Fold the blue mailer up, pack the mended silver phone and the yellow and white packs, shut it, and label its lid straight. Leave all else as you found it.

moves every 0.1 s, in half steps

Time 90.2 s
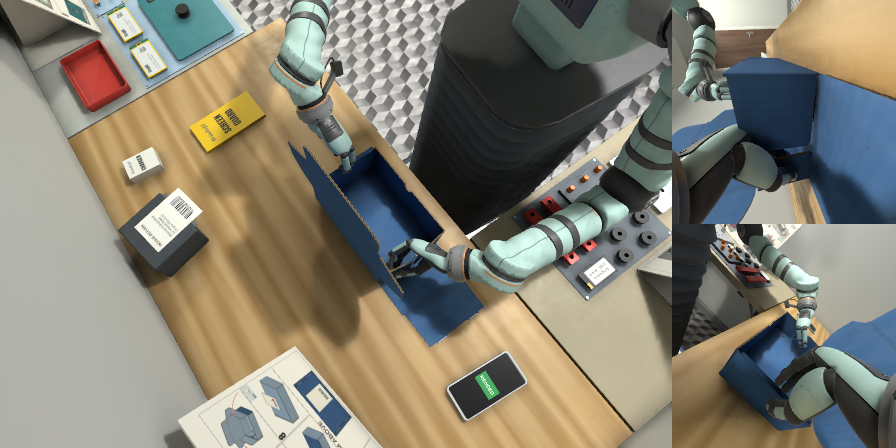C571 R494688348500600500556500417019t513524604i517555605m503555606e494647436 L520702294433564463559516421000t512467604i517459604m504455604e624681326

R500514500
R502512500 L500504498
hold
R500510502i501502501m501502501
R500496502
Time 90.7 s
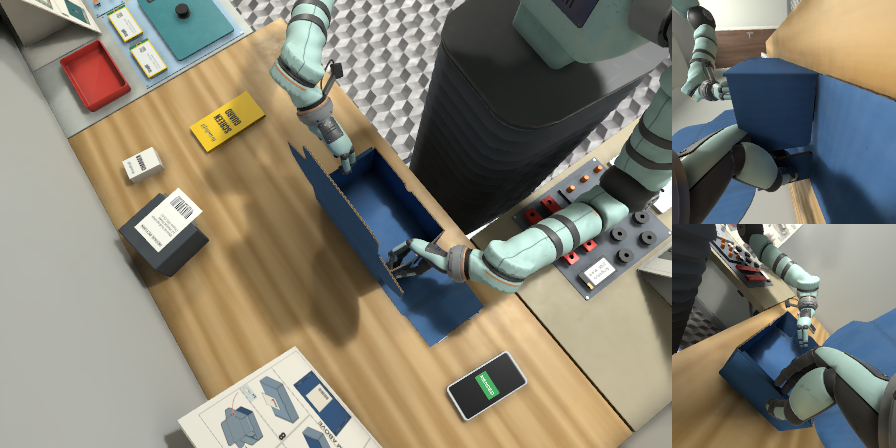C571 R494688348500600499556499417017t513524604i517554605m503554605e494648436 L520702294433564463559516421000t512467604i517459604m504455604e624681326

R500482502m501503501
R502480500m500502500
Rm499500500
hold
Ri500499500
R500496498t500496501i500503500m500503500 L500504498500500500500t510474487i499513493m501510494
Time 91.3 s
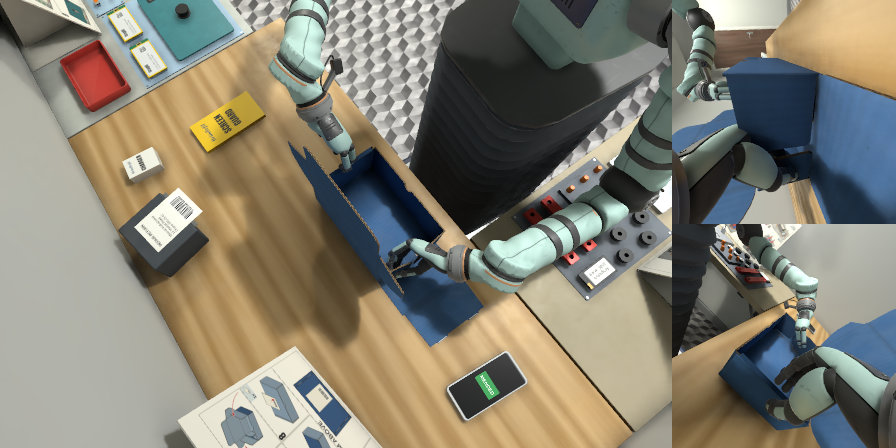C571 R494686348500600500556500417020t513524604i518556606m503556606e493647436 L520702294433564463559516421000t512467604i517459604m503455604e624681326

R506494491500510500500t500491501i500508500m500508500 L500502498501508494500t504491497i500505498m500504498
R514492485500520500500t500486501i500514500m500514500e507510497 L499500498503514488500t500501500i500499500m500499500
R517490481500526500500t500483500i500517500m500517500 L499498498506516483500t500501500m498498500
R515488479500526500500t500481500i500518500m500518500 L498494500507518481500t500501500i500498500m499497500
R517488481498524500500t500484499i500514499m500515499 L498492500505514479500t501502500i500498500m499497500
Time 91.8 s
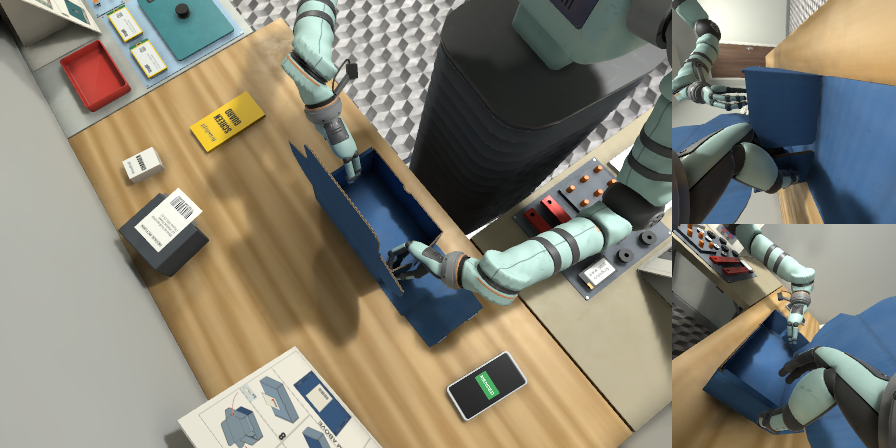C571 R497684344500600501541501409056t512506605i518574606m503574606e494648435 L520702294438574473551512415002t512470605i517457604m504454604e622678316

R516488483498526500500 L498492501504510474500t501505500i500493500m500494501
R516488485500526500500 L497490503504508474500t501509499i500487500m500491501
R516488483500526502500t500498500 L500484502504504474500t500502500i500494501m500498501
R519494482500524502500 L502456499508496475500t500505500i500492501m500495501e477474458
R519500480500524500500 L505428495511488478500t500506500i500492501m500493500e482468453
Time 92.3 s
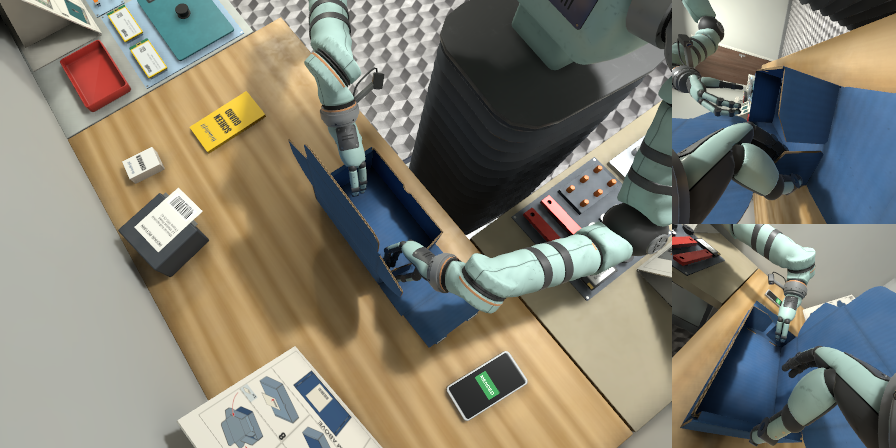C571 R502682338500600500517500402075t512495604i518582605m503583605e495649433 L520698294456588480550505413016t512476605i518447605m503447605e616671303

R517506479498526500500 L517430488522490485500m500492500e496466454
R519510480498526500500 L530452476531494491500t500501500i500499500m500498500
R520512478500524500500 L548474462530498495500t500504500i500496500m500496500
R520514478500524502500 L563490449525500498500t500502500i500498500m500498500
R520514478500526502500 L572506439522502501500t500508500i500491500m500492500
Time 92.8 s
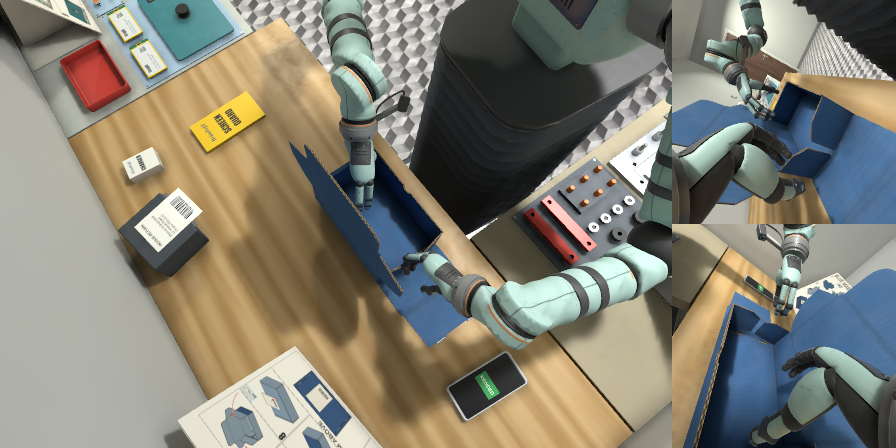C571 R506686332500600500493500400075t512495605i518582605m503583605e500652427 L531687286465594499555520419031t512482604i518439605m503439605e622663294

R519518482500524500500 L573518433518502502500t500509500i500491500m500491500e532490493
R513536489500516500500 L567534432515500506500
R505556495 L556542437515500508500
R504568499 L533528463
R502568500 L511510488
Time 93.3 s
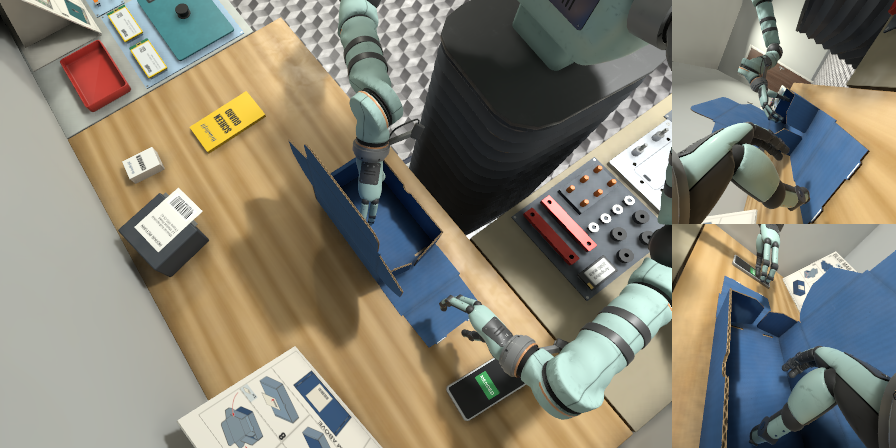C571 R509698328500600501481501402075t512495605i518582605m503583605e506658425 L547695270460591513553535422048t512491604i518430605m503430605e627661293

R501552502 L502500500498500500500
R501534504
R501526504
R501522502
R501520504m501500502
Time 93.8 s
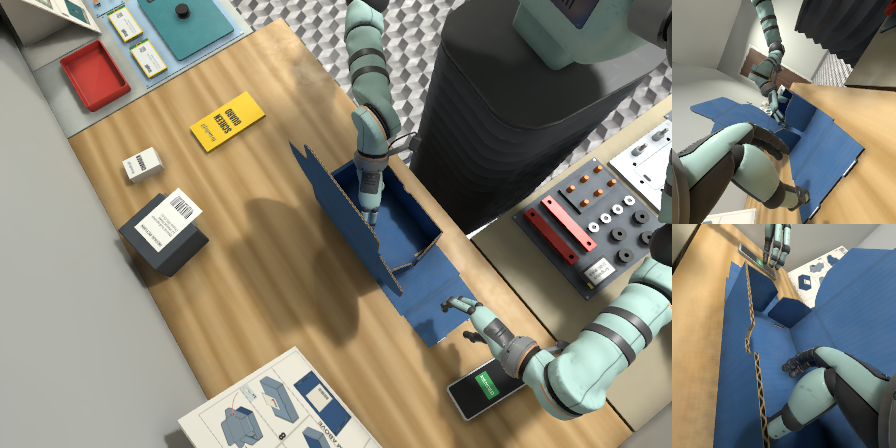C571 R510707328500600499481499402075t512495604i518582605m502583604e509661425 L547696270460591513553534422048t512491604i518430605m503430605e627661293

R499520504t501501500
hold
Ri499501500 L498498501
Rt502502501i499501501m502501503
Rt502503501 Lt500502500i499497500m500504499
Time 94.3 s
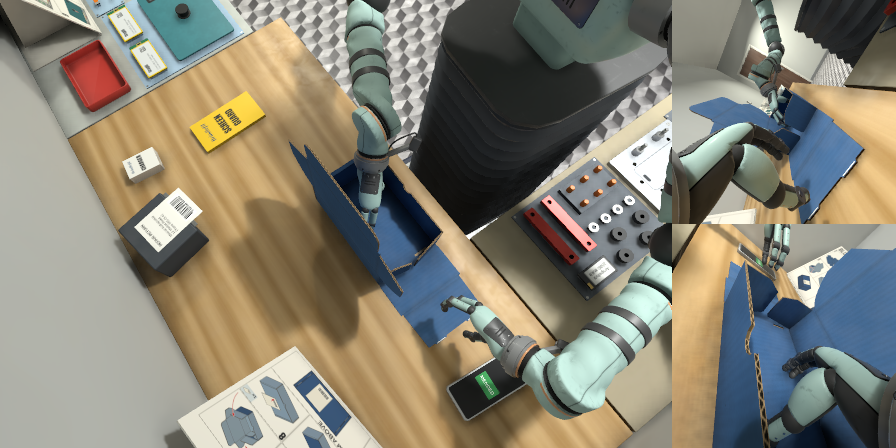C571 R509707328499600499481499402076t512494604i518583605m503582604e509661425 L547696270460591513553534422048t512491604i518430605m503430605e627662293

Rm502502503 Lt500508501i498491501m500518491
Rt502503501i500499500 Lt500515500i496485500m501528476
Lt500517499i496486499m502528464
Rt502504500m502502502 Li497490498m502515469
R501522504m502503502 Lm501506481
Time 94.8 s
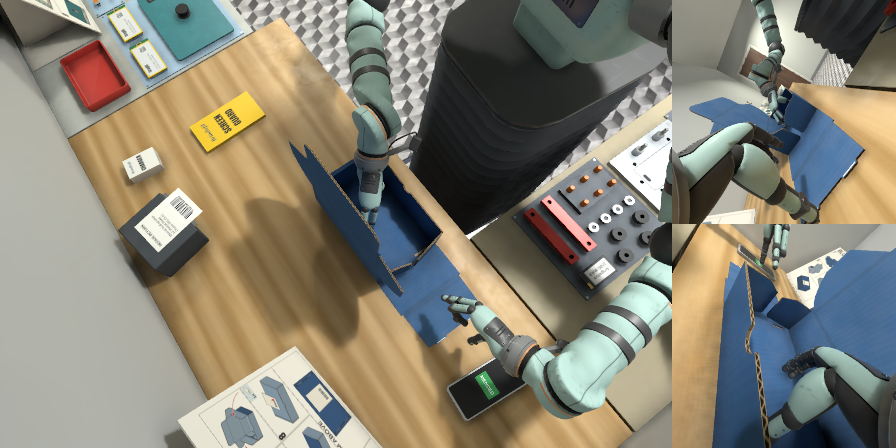C571 R509707328499600498481498402075t512494604i517583606m503582605e509661425 L547696270460591513553534422058t512508604i513414605m505462571e627662293

Lm500502492
Rm503503502 Lm500501496
Rt502505501
Lt501494501i500507501
Rt502505502 L499502498t501490498i500512495
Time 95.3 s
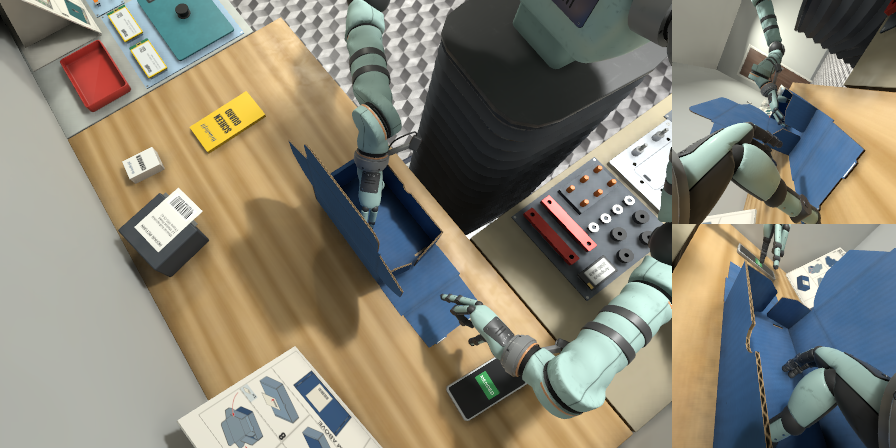C571 R509707328499600498481498402075t513495604i517583606m503583605e509661425 L547696270460591512553534422055t513507604i513415605m505463562e627662293

L499506498t500487494i500515490
L496508499499500498500t500487488i500513487
L496508499t500489492i500506496
Rt502505501 L498508500498500500500t500489498i501509499m500500498
Rm502503502 L498508500498500500500t500499497i500501498m500501500
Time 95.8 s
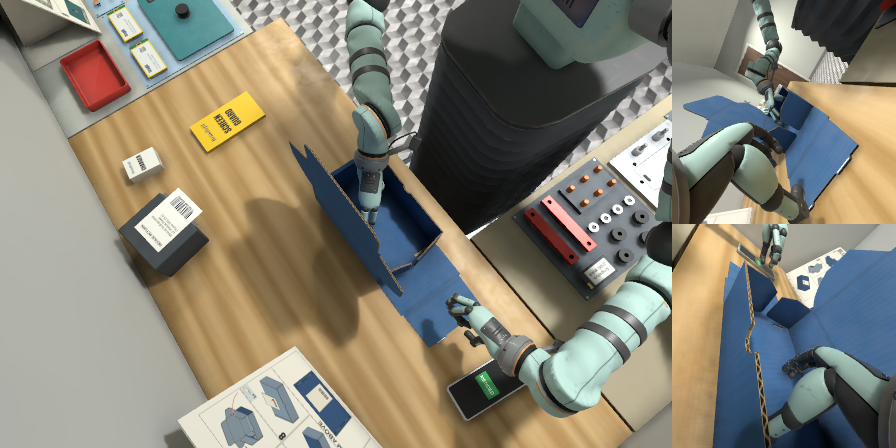C571 R509707328499600498481498402075t513495605i517583606m503583605e509661425 L547698270461591511553532422027t513488595i513434595m505463562e626662293

L498508500499500498500t500498499i500502499m500500499
L496508499499500498500t501490497i501508497m500500498
Rt502505501m503504502 L496510499t500502497i500498498m500500501
L499510498498500500500t500497498i500503497m500500501
L499508498497500497500t499506498i499493499m500500502
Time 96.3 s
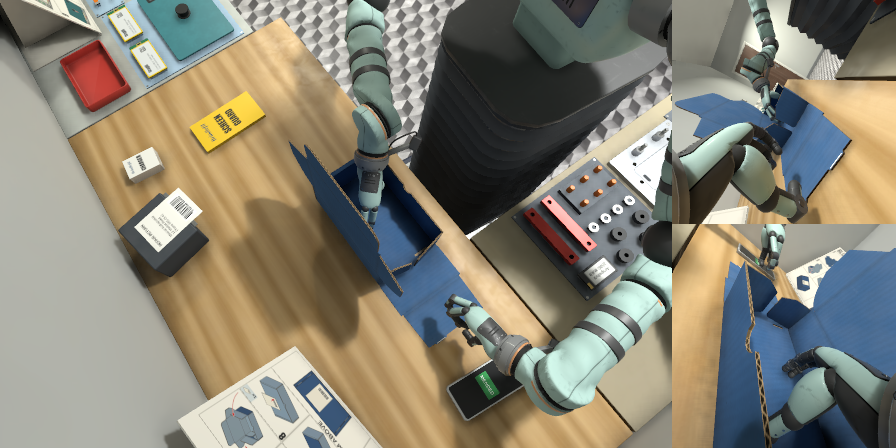C571 R509707328499600498481498402075t513495605i517583606m504583605e509661425 L546701270462592510553531421024t513486592i513435591m505464562e625663294

L498508500
L496508499498500500500
L496510499498500500500
Rt502505500m502504501 L499510498499500498500
L499508498499500498500
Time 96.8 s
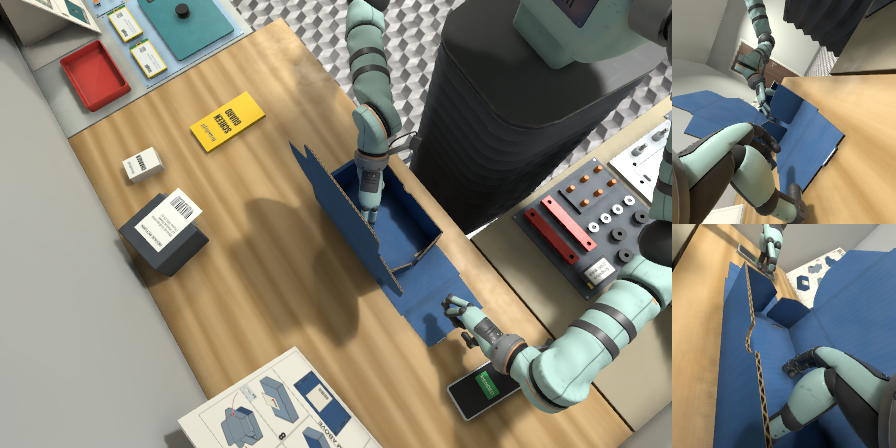C571 R509707328499600498481498402075t513495604i517583606m504583605e509661425 L546704270464593508554528420030t513490591i513431591m505464562e624663294

hold
Rt502506501
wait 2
L498508501502502492500
L495518503504504482500
L493520503505504479500
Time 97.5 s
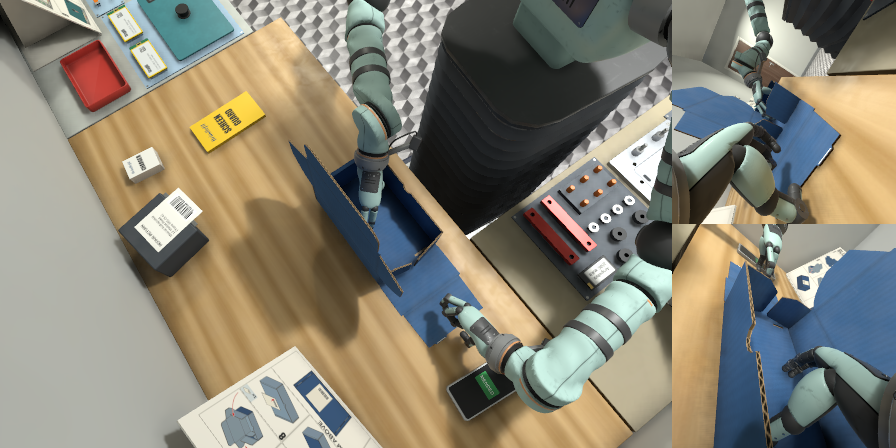C571 R509707328499600498481498402075t513495604i517583606m503583605e509661425 L546706270470595510554526420030t513490591i513431591m505464562e622663293

Rt502506502 L495520505505504481500
Rm502503501 L494514507503502488500
L492508508
L491504510
L491502512502502500500
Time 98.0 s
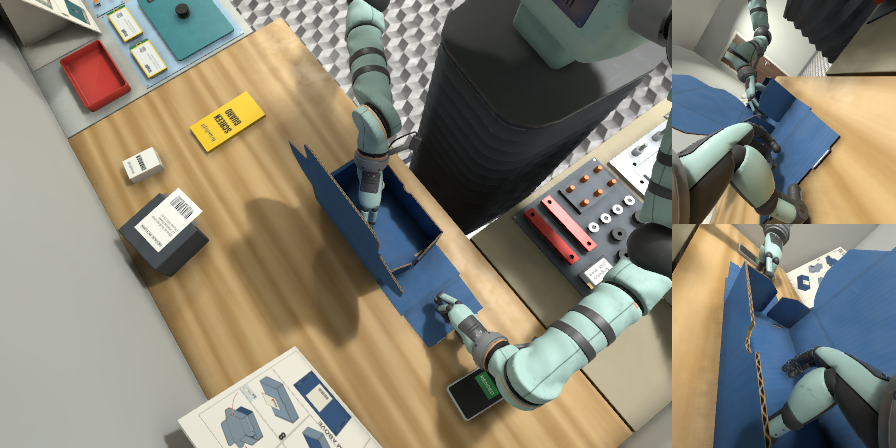C571 R509707328499600498481498402075t512496605i517583606m503583605e509661425 L544709273479597512555522420030t512490591i513431591m505464562e618662292

L494498509514502509500
Rt503506501 L495492505527500517500t501499500
L495490503530500519500
L496486501532500522500
Rm503504502 L497484503532500522500t501496499
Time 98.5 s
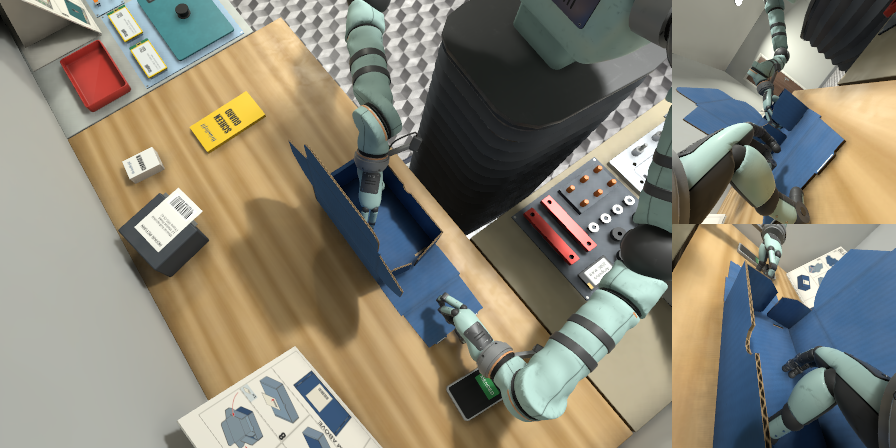C571 R509707328499600498481498402075t512495604i517583606m503582605e509661425 L544707273466589531550545426033t513493592i513431591m505464562e615662292

L497480503532500522500
Rt503508501m503505502 L495478505527500517500t501494498
L492480508518500512500
L489478512511500507500t501494498
Rt504509501 L488478518t501494498
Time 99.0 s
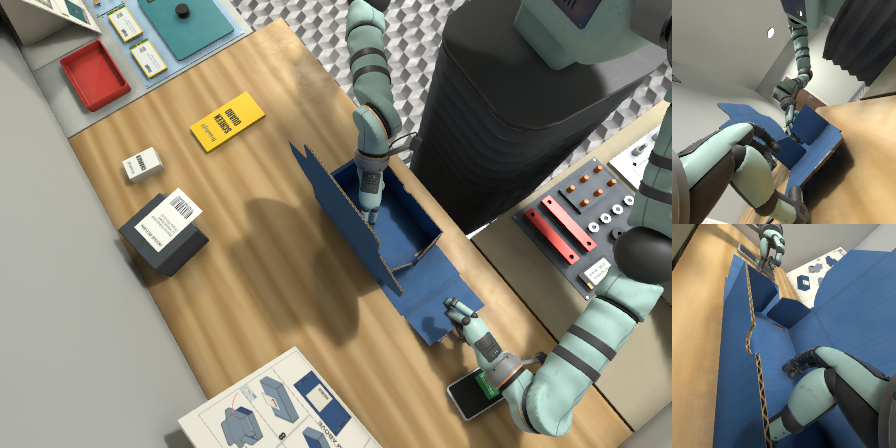C571 R509707328499600498481498402075t512495604i517583606m503582605e509661425 L544700273455576547543564437031t512491591i513431591m505464562e612661291

L484476523
Rm503505502 L481474526501500502500
L479478528498498501500t502498499
Rt504508502 L482486523490498498500t503501500
L495504503484500490500
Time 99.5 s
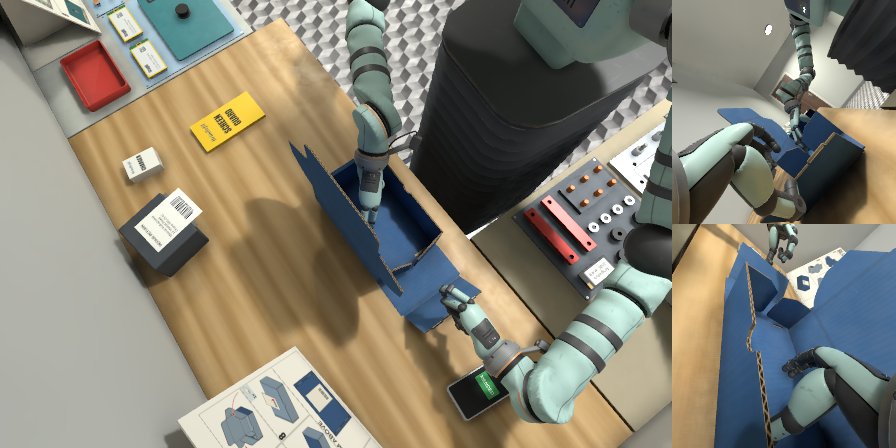C571 R509707328499600498481498402074t513496604i517583606m504584606e509661425 L541693277455579542545561434025t512485589i513431591m505464562e618662292

Rm503504501 L510524482478502480500t503504501
L514544475474502478500t502504501
L511558478472502479500t501504501
L507554487474500481500t499502500
Rt503507501 L500542500477500484500t498501500
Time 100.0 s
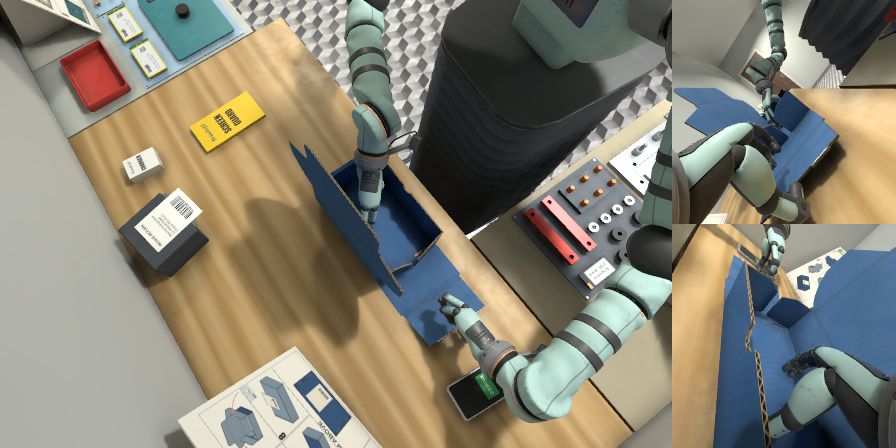C571 R509707328499600498481498402074t513496605i517583606m504584605e509661425 L545705272472593523553535423030t515490591i513431591m505464562e618661291

Rm502504501 L491526510480500487500
L488512516486500491500
Rt502507501 L491502510
L495500503498500500500
Rt502506501m502503501
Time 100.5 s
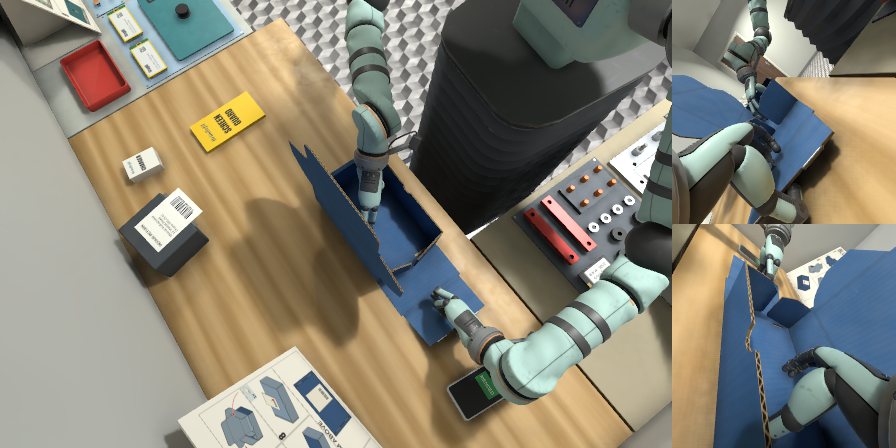C571 R509707328499600498481498402074t513496605i517583606m504584605e509661425 L543709275479597512555522419030t513490591i513431591m505464562e618662293

hold
L500498500502500500500
L497494503505500503500
L494488507509500506500
L492478506
L495468505
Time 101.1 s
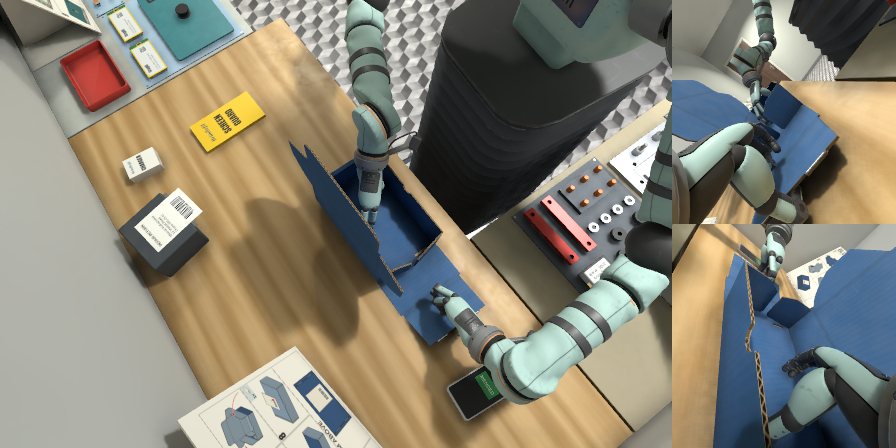C571 R509707328499600498481498402075t513496604i517583606m504583605e509661425 L542707276476596516554527420030t513490591i513431591m505464562e619662293

L495456505
Rm501503502 L494446507500498502500
L489442514499498506500
L485440521496498507500e512498501
L479442530493496511500
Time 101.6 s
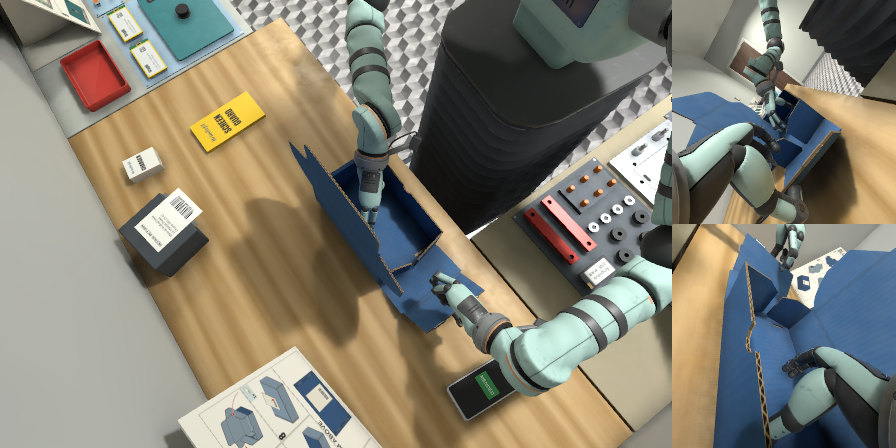C571 R509707328499600498481498402075t513496604i517583606m503583605e509661425 L540692280473595514554527421030t513490591i513431591m505464562e623660291

L472446539493496513500
Rm502503501 L469454546495498513500
L466464550496498509500
L463474555
L460484558500500502500
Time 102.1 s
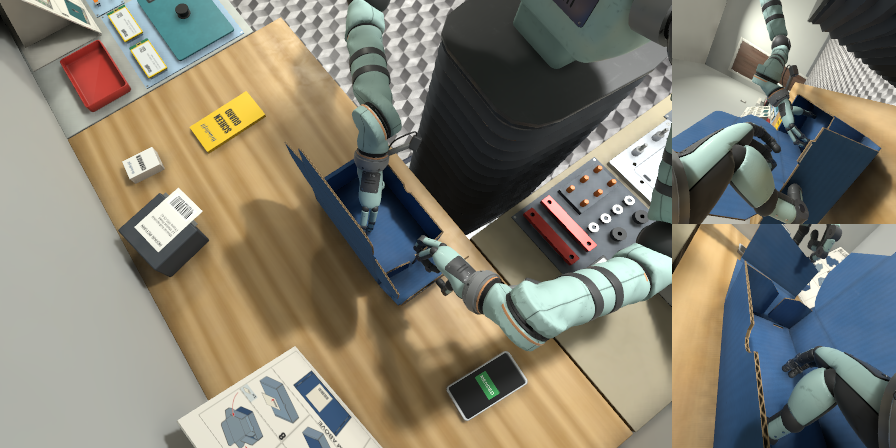C571 R509707328499600498481498402075t513496604i517583606m503583605e509661425 L531681292464593507554527420030t512490591i513431591m505464562e622663293

L458494558e469520519
L463500551t501500500
L491500510
L521498464
L540504435
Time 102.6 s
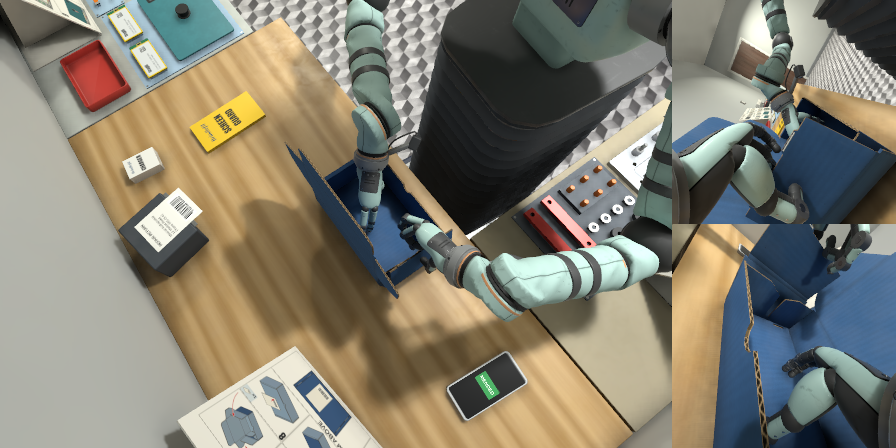C571 R509707328499600498481498402075t513496604i517583606m504583605e509661425 L527680298464593507554527420030t513490591i513431591m505464562e619664295

Rt502506502 L548514425502500499500
Rt502507502 L545518428506502493500
L540516435507504487500e509476478
Rm502503502 L537496439510504484500
L534474442510504484500t499500500
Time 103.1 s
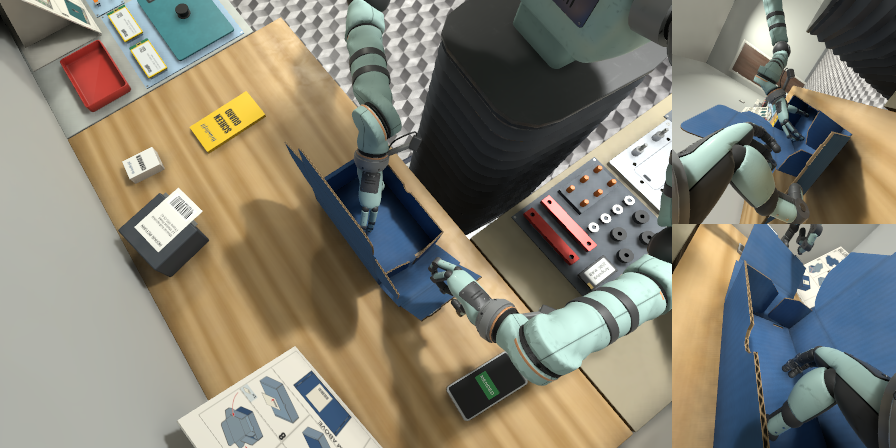C571 R509707328499600499481498402074t513496605i517583606m503583605e509661425 L539683280471595514554528421030t513490591i513431591m505464562e624657288

Rt502506501 L531456448507504489500
Rt501503501i500499500m501499501 L527450455
Rt500507501i500496500m500497500 L515466473
Rt500511501i500493501m500496500
hold
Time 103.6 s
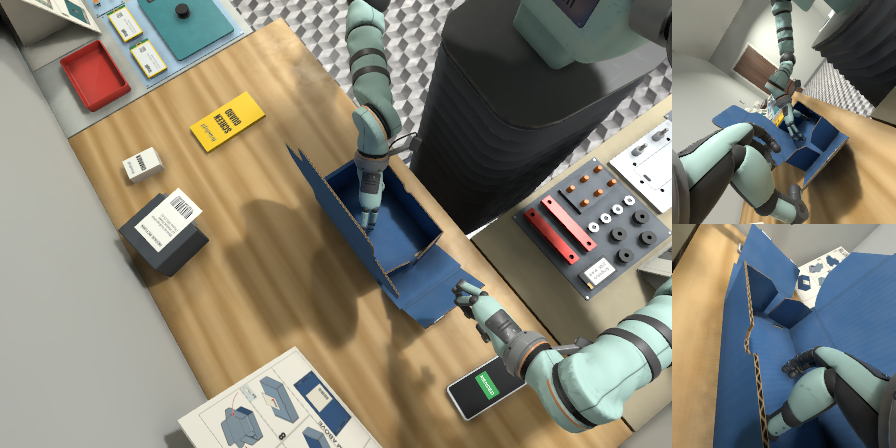C571 R510707328499600499481498402074t512495605i517581606m503582604e509661425 L545674271475595517554528421030t513490591i513431591m505464562e626648282

Rt501510501i500496501m501498501
Rt501508501i501498500 L500498502
Rt501506501i501499500m501499501
Lt500500501i500499502
Lt501503506i500495508m500499510
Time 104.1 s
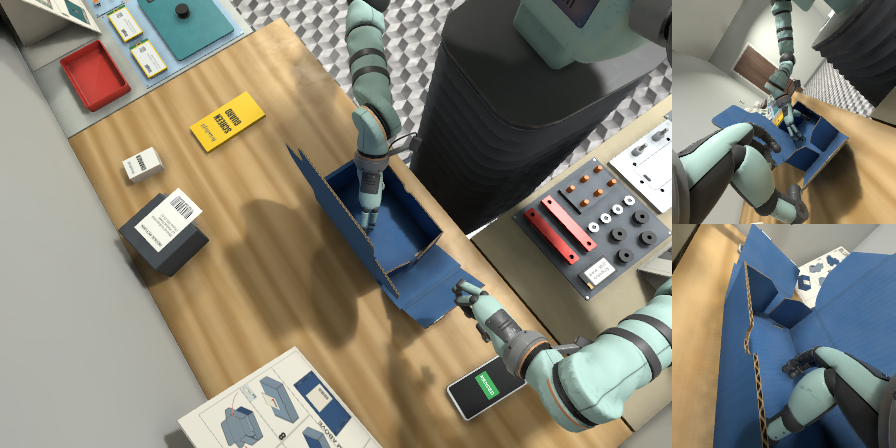C571 R510707328500600499481499402074t512495604i517581605m502582604e509661425 L545674271476595517554528421031t512490591i513430592m505464563e626648282

Rt501506501 Lt502510512i502488513m499492527
Lt501516512i504485511m498468540
Lt499517506i504488505m498450532
Lt500510501i504495501m499454516
Lt499505500i502497500m500476503
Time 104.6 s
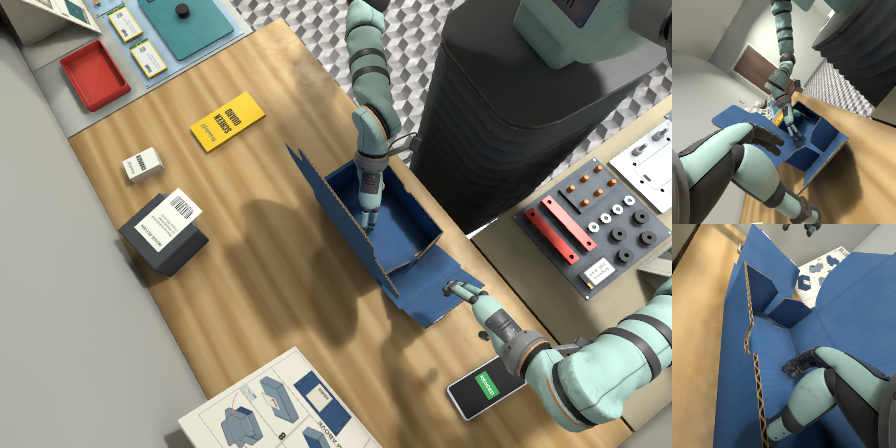C571 R510707328500600499481499402075t512495604i517581605m502582604e509661425 L545674271476595517554528421081t513509603i517413605m503416606e626648282

Lt500502500i501498500m500489500
hold
Rt501505501 Lm500497500
Rt501504501i501500500m501500501 L499504498500498500500t500494501i500508501m500507499
Rt501503501 L501512496500496502500t500489501i500512501m500512499
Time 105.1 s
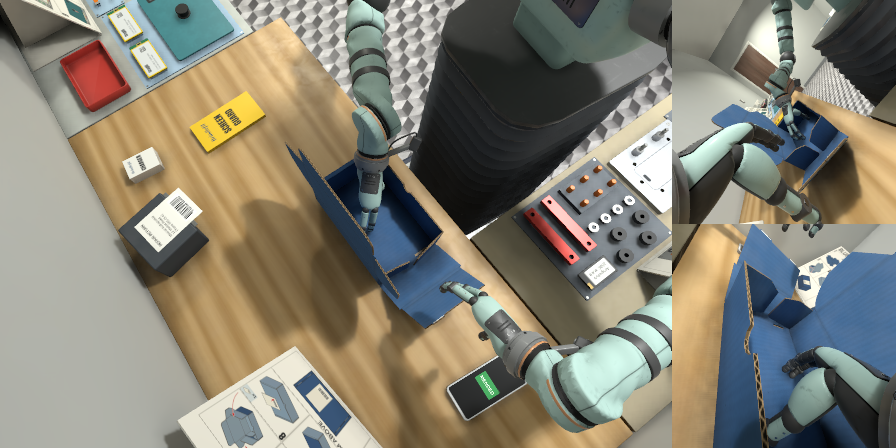C571 R510707328500600499481499402075t512494604i517581605m503582604e509661425 L545675271475595517555528421080t513507604i518416605m503414605e626649282

Ri501501500 L503516495501494506500t499488501i500512501m500511500
L506518493501492506500t499488500i500511500m500512500
L506518493501492506500t500489500i500511500m500512500
Rt501502500 L503518495501492506500t500489500i500510500m500512500
L503518495501492506500t500488500i500511500m500512500
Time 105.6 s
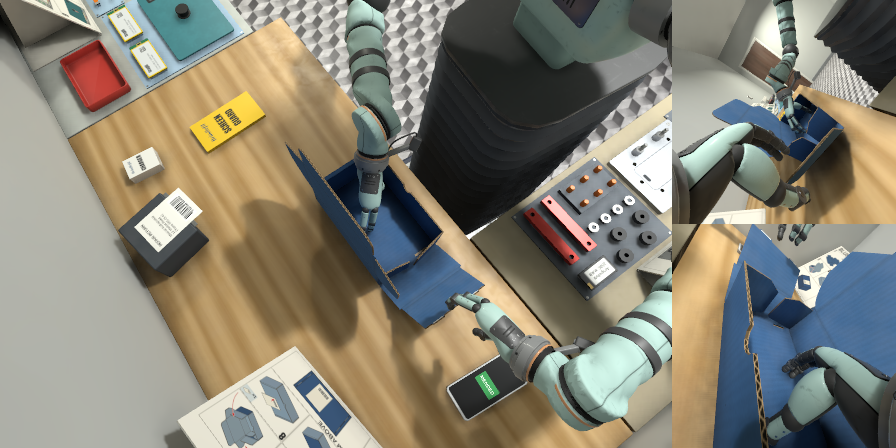C571 R510707328500600499481499402075t512495604i517581605m503582604e509661425 L547680269468594515559532426044t513490605i518433606m503433605e629653286

L501518494501492506500t500489500i500512500m500512500
L503518495501492506500t500490500i500509500m500511500
L504518493501492506500t500492500i500507500m500505500
L503518495501492506500t500496500m500504500
L503518495501492506500t500500499m500501500
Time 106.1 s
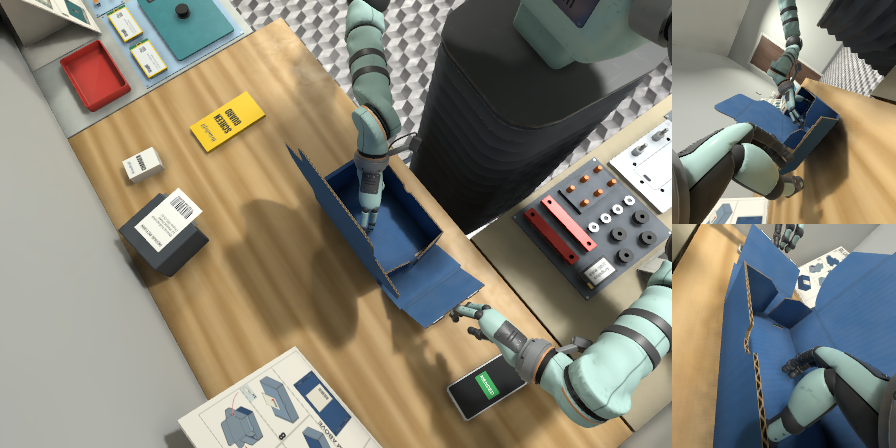C571 R510707328500600499481499402075t512494604i517581605m503582604e509661425 L548685268461591513562537430021t513478605i518445606m503444605e630658290

L503518495501492506500t501495498i500505498m500503499
L504518493501492506500t500498500i500500499m500501500
L504520493501492506500i500499500
L503520495501494506500
L501518494501492506500
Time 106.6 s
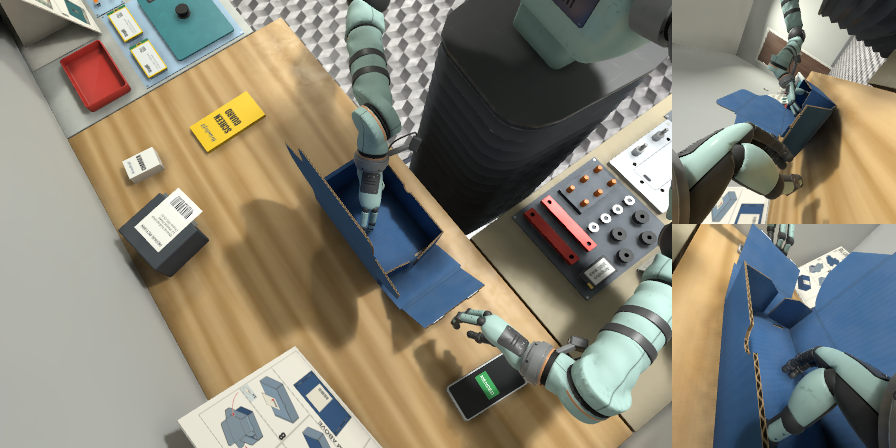C571 R510707328500600499481499402075t512494604i517581605m503582604e509661425 L549691266455588511564541435018t513476605i518445605m503446605e631662294

L501518494501492506500
L500516498
L497512505499500504500
L493508511499504504500
L491506514500508502500
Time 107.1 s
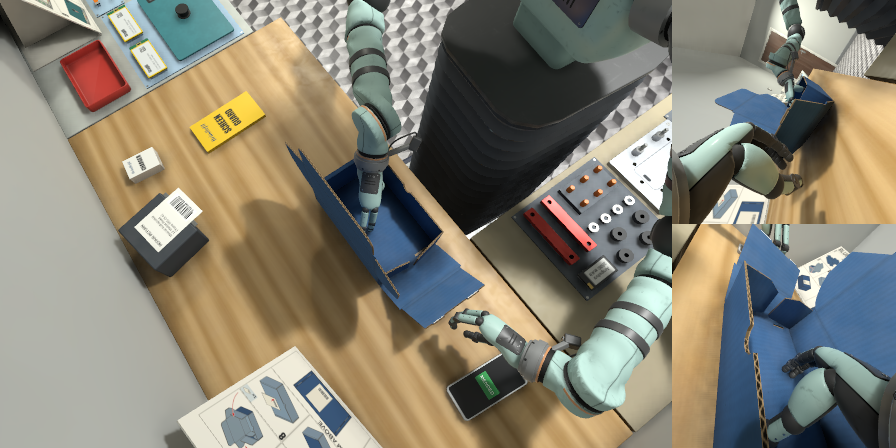C571 R510707328500600499481499402075t512494604i517581605m503583604e509661425 L548695267451586511563544435018t513476605i518445605m503446605e631665297

L488504516502510500500
L488504518502510500500
L488504518500510500500
L488506518500510502500
L487502520500512502500m500499500
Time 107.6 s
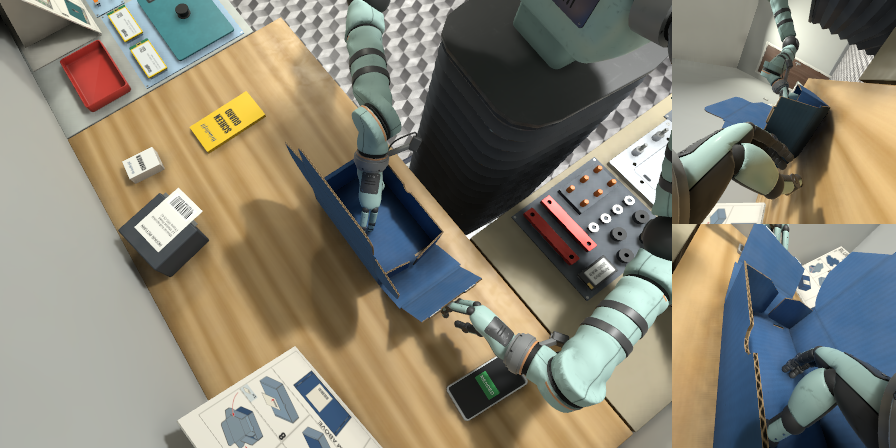C571 R510707328500600499481499402075t512494604i517581605m503582604e509661425 L545697272451586516555545430018t513476605i518445605m503446605e628665297

L484494525500516500500
L481488528500518500500t500503500i500497500m500496500e480500497
L481484528503518503500
L483480529507516506500i500498500m500496500
L483478527509516506500
